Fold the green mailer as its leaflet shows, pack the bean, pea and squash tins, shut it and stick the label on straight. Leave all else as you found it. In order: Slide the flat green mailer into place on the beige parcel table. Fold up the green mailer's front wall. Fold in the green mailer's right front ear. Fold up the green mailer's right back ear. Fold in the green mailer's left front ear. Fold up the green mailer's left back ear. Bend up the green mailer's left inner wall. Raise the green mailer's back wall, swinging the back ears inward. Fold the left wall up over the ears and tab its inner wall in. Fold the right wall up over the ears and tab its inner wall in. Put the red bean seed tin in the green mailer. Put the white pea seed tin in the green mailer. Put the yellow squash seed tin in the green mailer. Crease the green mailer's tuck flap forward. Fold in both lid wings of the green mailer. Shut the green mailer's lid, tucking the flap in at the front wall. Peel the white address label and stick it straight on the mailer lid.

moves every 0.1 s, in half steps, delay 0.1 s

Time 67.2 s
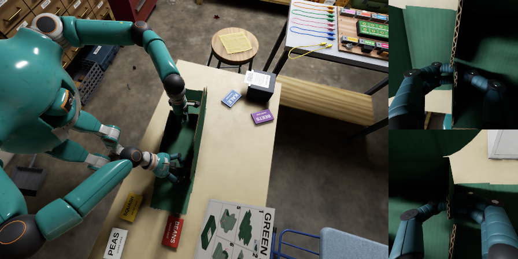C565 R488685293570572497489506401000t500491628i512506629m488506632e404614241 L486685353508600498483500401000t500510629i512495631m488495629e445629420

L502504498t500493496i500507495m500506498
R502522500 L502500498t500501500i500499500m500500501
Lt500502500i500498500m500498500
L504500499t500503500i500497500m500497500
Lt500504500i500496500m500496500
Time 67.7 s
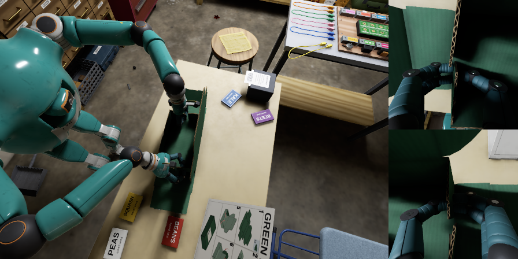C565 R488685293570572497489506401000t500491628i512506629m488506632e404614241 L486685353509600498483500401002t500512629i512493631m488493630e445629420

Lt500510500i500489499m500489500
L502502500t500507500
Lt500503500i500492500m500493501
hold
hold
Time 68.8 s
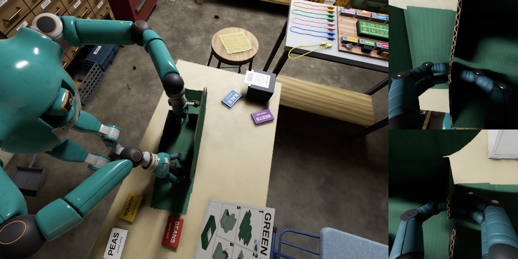C565 R488685293570572497489506401000t500491628i512506629m488506632e404614241 L486684353509600498484500401022t500520629i512481631m488481631e445629420

L504454499t500509501m500491500
L504444501500500498500
L507440513498502492500t500502499
L514446530495502483500
L527464564487502466500
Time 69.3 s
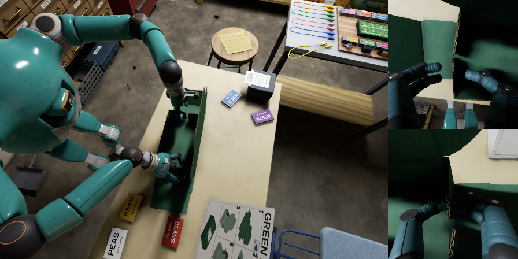C565 R488685293570572497489506401000t500491628i512506629m488506632e404614241 L487669356516599496483499402040t500529630i512472631m488473631e445622425

L537484593481504455500
L537502607481504465500
L535514603480504482500
L530534578479500496500
L520550549478492504500
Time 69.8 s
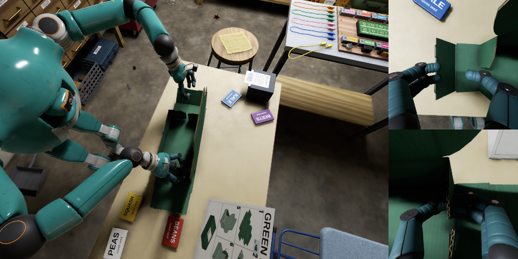C565 R488685293570572497489506401000t500491628i512506629m488506632e404614241 L496670381539589479479486403040t500529630i512472631m488472631e432623455

L512550520481488508500
L507538505485490507500
L504522497493494504500
hold
hold
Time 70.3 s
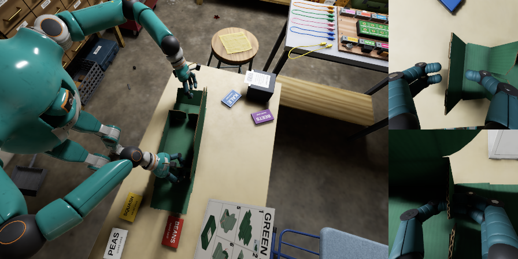C565 R488685293570572497489506401000t500491628i512506629m488506632e404614241 L497678383537588472487475404040t500529630i512472631m488472631e429627458

hold
L504506487496496503500
R502522500500500502500 L503512473491492504500
L500522461489488506500
R502522500500498502500 L498528458489488506500
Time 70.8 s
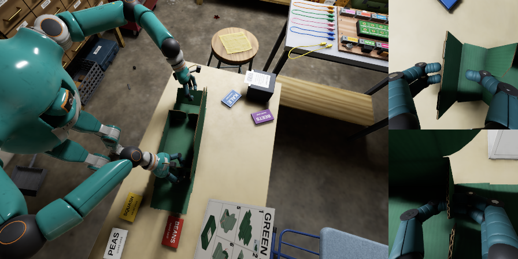C565 R488685293570571497489506401000t500491628i512506629m488506632e404614241 L497680378537588469493470405040t500529630i512472631m488472631e431629456

R502522500498498500500e505504505 L495526456489488506500
L496516458491490506500
R502522502500500502500 L497492466491496504500
L498464470492500502500
R502522500 L495448466494502501500
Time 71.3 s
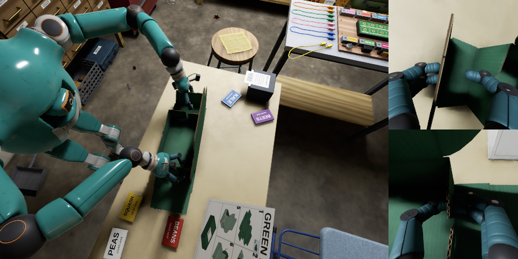C565 R488685294571570497489506401000t500491628i512506629m488506632e405613241 L496680369535586464500462408041t500529630i512472631m488470631e433632451

L493442456m500503499
L493446444502500500500
L491454433510496498500m500507498e532472445
L492470430514492497500m500508499
L493484432516492497500t500499500m500503500
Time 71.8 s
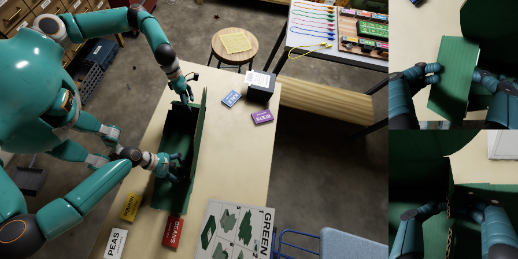C565 R488685293571570497489506401000t500491628i512506630m488506632e405614241 L494667357537587468501465406042t500530630i512472631m488469630e438627443

L493498444514492499500t500496498i500503499
L497506462510494498500t500493497i500505498m500503500
L501510494504500499500t500493497i500505498m500504500
L505510524498506500500
L509514557498516498500t500497499i500501500m500503501
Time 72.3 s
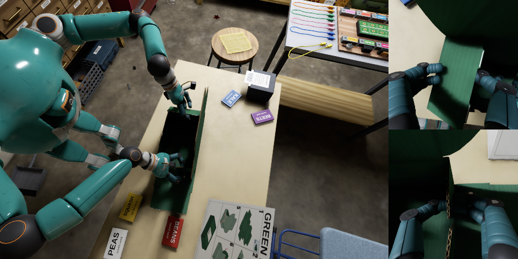C565 R488685293571570497489506401000t500491628i512506629m488506632e404614241 L493665350538589477503474404032t500524627i512477629m488473628e443624432

L512510579499524496500t500499501i500500501m500500502
L508486574503528493500t500505502i500495502m500499502
L505458558509528492500
L507446554509526492500
L510446559505520495500
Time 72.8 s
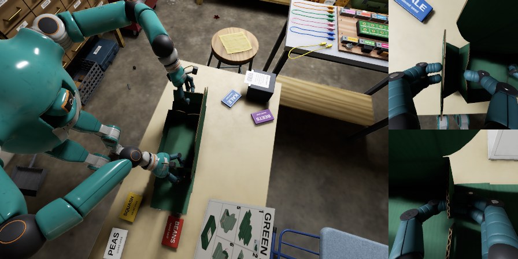C565 R488685293571570497489506401000t500491628i512506629m488506632e404614241 L494659367538588471478478405038t500528629i512473631m488472631e436620448

L515470577500512500500
L519494586496506501500
L516506572496502501500
L512504549496502501500
L506502521
